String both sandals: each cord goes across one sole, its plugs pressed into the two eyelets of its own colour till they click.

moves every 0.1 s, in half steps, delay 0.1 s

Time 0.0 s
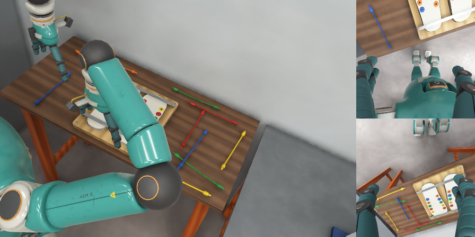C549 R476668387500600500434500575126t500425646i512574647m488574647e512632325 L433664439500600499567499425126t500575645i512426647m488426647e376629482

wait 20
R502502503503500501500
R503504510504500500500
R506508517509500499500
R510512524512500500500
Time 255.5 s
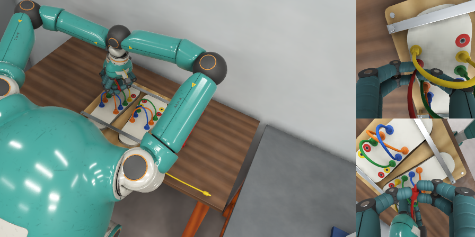C549 R480702454499600503413500450006t500486630i512509630m488508631e545635415 L472726480492599507573511432000t500509630i512493631m488493631e403661490

L502516499t500496500i500506500m500505500
L502522496t500496500m500505500
L504528495i500504499
L504536495t500498502
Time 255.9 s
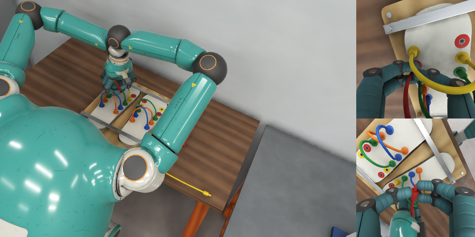C549 R480702453499600503413500450006t500486630i512509630m488508631e545635415 L473728480493599508573510432000t500504628i512497632m488497631e404662490

L501538497m500503499
L497534499
L497534502
hold
Lt500500503
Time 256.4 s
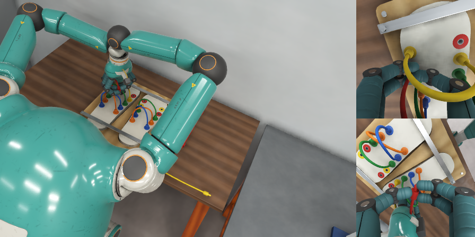C549 R480702453499600503413500450006t500486630i512509630m488508631e545635415 L474730479493599508573510432000t500503626i512497630m488497630e405663490

L497530502t500508503i500494500m500494500
L497516502t500519504i500486500m500486500
L497500502497502502500t500528505i500483501m500481501
L496486505491502493500t500527505i500482502m500482502
L494476506486500485500t500509501
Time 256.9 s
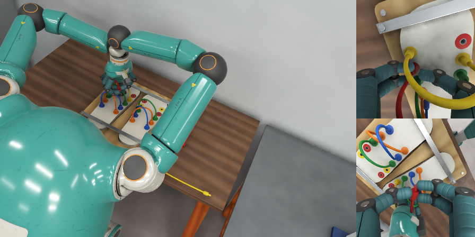C549 R480702454499600503413500450006t500486630i512509630m488508631e545635415 L473730479492599507572510432015t500519629i512487630m488486630e405664490

L495478503490500487500t500500499
R503502501502496499500 L498474501t500496499m500499500
R521504508500480500500 L504460502t500497500e497474495
R543506516497458499500 L507442508t500498500
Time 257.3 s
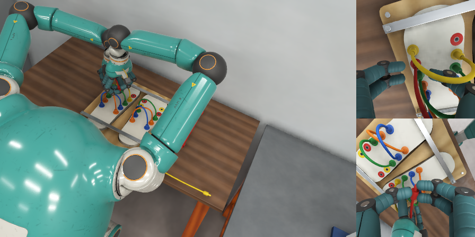C549 R480702454499600503414501449006t500486630i512509630m488508631e545635415 L473725480500600500573500431034t500527629i512476630m488476631e399663490

R556508523495442499500 L508424525
R560510529496434498500 L506418541500498500500t500499500
R557510540496430498500 L483442553
R551510549497430499500 L462470558500498500500
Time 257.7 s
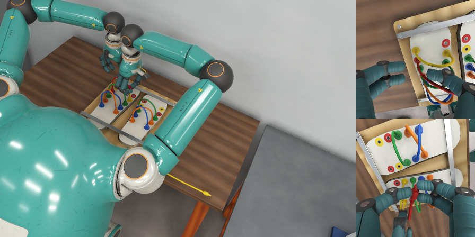C549 R491704459499600501440501420006t500486630i512509630m488508631e552641414 L474710485500600500573500432032t500526629i512476630m488476631e399656488

R540514558499430503500 L458488551
R531518563499430505500 L469494537500498500500
R514532562498432515500e492542526 L484498519
R493548558498438524500 L496500505
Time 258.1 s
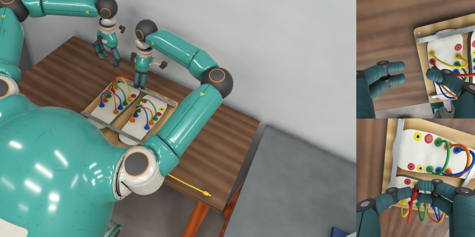C549 R501707473497600499495499400006t500486630i512509630m488508631e553652419 L466705496501600500574500433032t500525630i512476630m488476631e391655488

R480558552500444531500
R474560546501452532500
R478548537503462528500
R483536526505472520500
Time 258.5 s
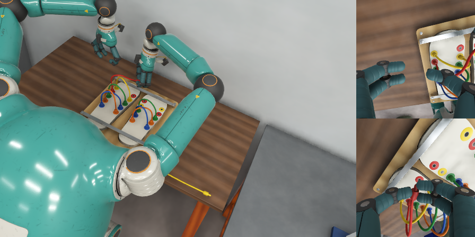C549 R497718483478597494531501405005t500486630i512509630m488508631e551663424 L466705496500600500574500433032t500525630i512476630m488476631e391655488

R491518512503486510500
R498506504
R500500500500500500500
R500500500
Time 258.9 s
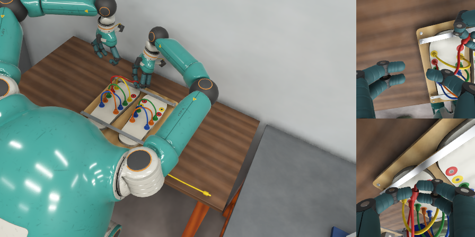C549 R495722486470595492543506410005t500486630i512509630m488508631e549669426 L466705496500600500574500433032t500525630i512476630m488476631e391655488

Rt500505497i500497498m500496497 Lt500504500i500496500m500495500
R500498500501498502500t500502499i500499499m500499499 Lt500505500i500495500
R500498500503496501500t500499500i500501500m500501500
R500500500t500498500i500502500m500502500 Lm500498500
Rt500496500i500504500m500503500
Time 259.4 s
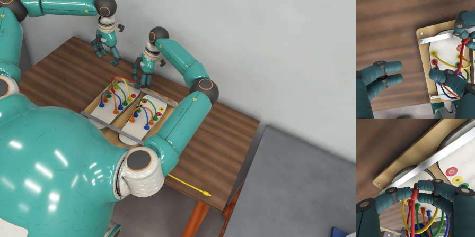C549 R495722486470595493544507411007t500486630i512510630m488510631e549669426 L466705496500600500574500433041t500530629i512472631m488472631e391655488

Rt500495500i500505500m500504500
R503498501t500489500i500512500m500513500
R522486505t500492499i500511500
R546472510 L502500499498502501500
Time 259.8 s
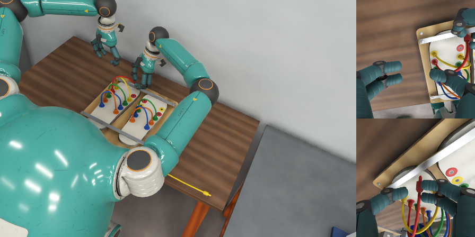C549 R496721487470595493544507411027t500476630i512520630m488520631e550668425 L466705496500600500574500433042t500530629i512471631m488471631e391655488

R572470503502492496500 L511500487494514494500
R594478493506482494500 L522500470490530487500
R604492479509468492500 L533500457486544480500
R606508467513456490500 L541500447483554473500e499512503
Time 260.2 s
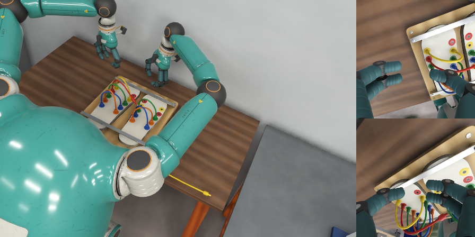C549 R513716486474596493553509415032t500474629i512524630m488524631e554666422 L469705492506600494562492422042t500530629i512471631m488471631e391656488

R606516459513452487500 L543500444485558467500e498518504
R608516458513450487500 L544498441487558466500
R605516460511450487500 L544500441489558462500
R605516460509450488500 L545500443491556459500
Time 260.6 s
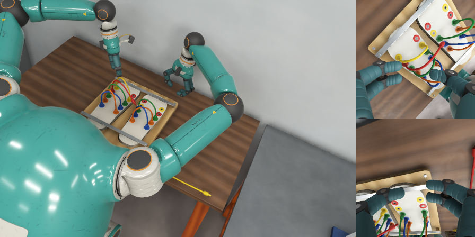C549 R536719478485599497580510441032t500474629i512524630m488524631e566666411 L479705479524594478520473406042t500530629i512471631m488471631e391661489

R605516460508450486500e539496444 L544500441495554456500
R601518462506452487500e534494444 L543500444498550457500
R581528468504462488500 L537510450500544461500
R559540478502472492500 L530522461500534465500
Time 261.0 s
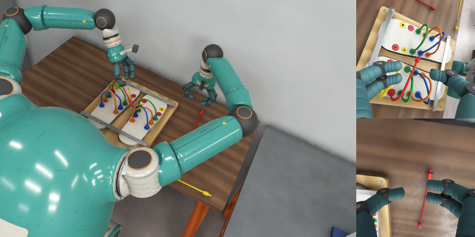C549 R559723470497600499596503473032t500474629i512524630m488524631e575666398 L489705466541583462473472408042t500530629i512471631m488471631e392670491

R531544489500484496500 L517534478499520479500
R510538497 L505536492
R500524500 L499524498
hold
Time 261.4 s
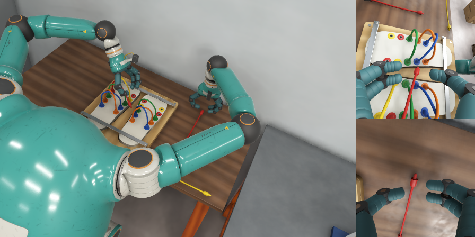C549 R565732468500600499599500483032t500474629i512524630m488524631e578670394 L492711461546578457458476413042t500530629i512471631m488471631e392678491

R498500501502500499500
hold
hold
hold
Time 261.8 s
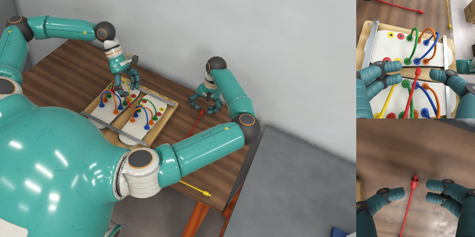C549 R565733468500600500599500483032t500474629i512524630m488524631e578670394 L492712461546578457458476412042t500530629i512471631m488471631e392678491

L499512494505506504500t500494500i500504500m500504500
L498524485511514510500t500493500i500505500m500505500e523492503
L498532480514518512500i500505500m500505500e532488502
L498536480514518512500i500505500m500505500
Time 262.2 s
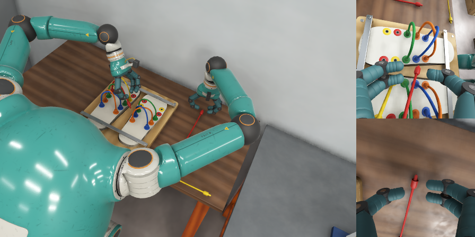C549 R565733468500600500599500483032t500474629i512524630m488524631e578670394 L492715459539582458453479414033t500525630i512475630m488475631e394678491

L495536484511514510500i500505500m500505500
L497534490507510508500t500499500i500505500m500505500
L497526495505506504500t500498500i500505500m500505500
L498518497t500497500i500505500m500505500
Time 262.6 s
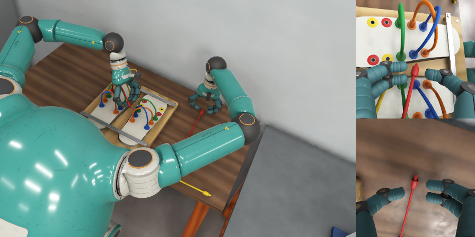C549 R565733468500600500599500483032t500474629i512524630m488524631e578670394 L491723457529587461446481418025t500523630i512480630m488480631e400678492

L499510498t500496500i500505500m500505500
Lt500496500i500505500m500505500
Lt500496500i500505500m500505500
Lt500496500i500505500m500505500
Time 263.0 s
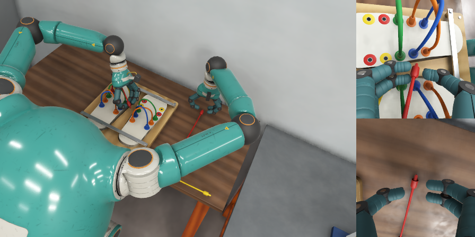C549 R565733468500600500599500483032t500474629i512524630m488524631e578670394 L491725456529588461446482418015t500519630i512486630m488486631e400679492

Lt500496500i500505500m500505500
Lt500496500i500505500m500505500
Lt500495500i500505500m500505500
Lt500500499i500500499m500505500
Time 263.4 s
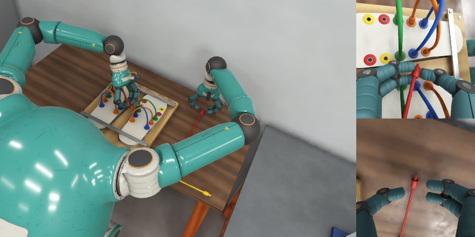C549 R565733468500600500599500483032t500474629i512524630m488524631e578670394 L491725456529588461446482418006t500514630i512491631m488492631e400679492

Lt500499499i500501499m500501499
Lt500496497i500504498m500503498
Lt500493496i500506497m500504497
hold
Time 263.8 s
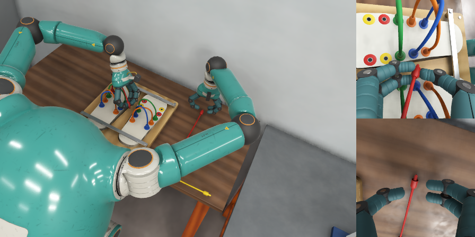C549 R565733468500600500599500483032t500474629i512524630m488524631e578670394 L491725456529588461446482418004t500514630i512491631m488494630e400679492

Lt500494497i500506497
hold
hold
Lt500494497
